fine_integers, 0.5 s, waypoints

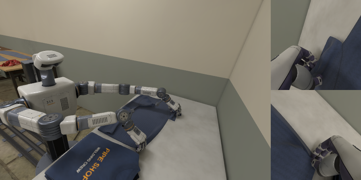R 685 163 17, 2 1 -100, 97 24 2, 0, tips 19 48 120, 23 61 126, 4 57 125, -13 51 122, -28 53 110. L 729 645 15, 11 46 -88, -99 13 -6, 23, tips 16 -32 122, 20 -69 124, 4 -72 124, -13 -72 122, -27 -74 109. Base. Camera 927 -287 615, -50 75 -42, 81 59 8
68547,16272,1704,19369,24660,285,0,1864,4779,12010,2265,6088,12629,383,5676,12492,-1270,5118,12191,-2799,5300,10954,72908,64530,1530,-18037,20262,3879,2325,1565,-3237,12214,2046,-6893,12446,419,-7231,12443,-1272,-7171,12197,-2736,-7372,10925,0,0,0

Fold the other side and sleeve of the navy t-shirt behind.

68586,16306,1530,19370,24667,243,0,2072,7549,10284,1999,3468,11476,470,4622,11960,-1271,5111,12192,-2794,5295,10955,72421,64676,1076,-18055,20288,3908,641,1609,-4112,11965,2031,-6071,12292,419,-6477,12381,-1273,-6415,12200,-2744,-6632,10926,-4,0,0
